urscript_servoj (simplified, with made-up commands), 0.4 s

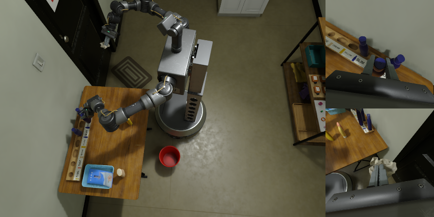R joints 83 34 -65 88 -66 3 -122, 647 -118 1017, 30 64 -71, 95 -18 24, 2. L joints 91 48 -112 93 -49 -50 -25, 681 458 879, 68 39 -61, 50 -87 0, 28. Torso joints 687. Base. Camera -123 810 2344, 14 -35 -93, -97 -24 -5
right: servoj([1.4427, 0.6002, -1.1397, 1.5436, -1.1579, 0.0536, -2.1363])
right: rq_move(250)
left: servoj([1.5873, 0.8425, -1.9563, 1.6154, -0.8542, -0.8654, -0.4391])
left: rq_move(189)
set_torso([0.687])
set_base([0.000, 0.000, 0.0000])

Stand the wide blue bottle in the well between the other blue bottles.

right: rq_move(254)
left: servoj([1.5858, 0.8214, -1.9709, 1.5041, -0.7713, -0.7974, -0.5301])
left: rq_move(215)
set_base([0.000, 0.000, -0.0003])
